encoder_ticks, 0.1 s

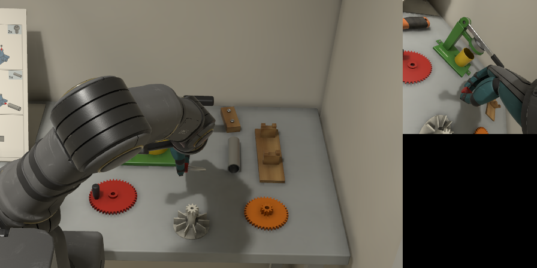R joints 128 34 79 133 -11 17 -48, 331 -227 85, 0 -1 -100, 100 0 0, 13, tips 13 27 104, 17 53 105, 3 52 105. Torso joints 571. Base. Camera -568 -226 911, 77 -3 -64, -1 -100 4
3509,2437,2951,3566,1923,2246,1500,13,13,27,104,17,53,105,3,52,105,571,0,0,2048

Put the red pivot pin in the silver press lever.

3551,2498,3010,3546,1897,2356,1419,0,14,42,98,17,44,102,4,46,103,571,0,0,2048
